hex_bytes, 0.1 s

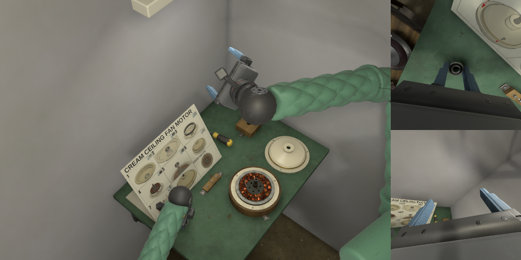R 38 775 781, -36 31 88, 52 -72 46, 110. L -113 1510 673, 0 100 0, 28 0 96, 34. Camera 2392, -4 80 60, 100 4 0

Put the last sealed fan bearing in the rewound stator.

8037FC7FD800800800000790861781800800800C9A
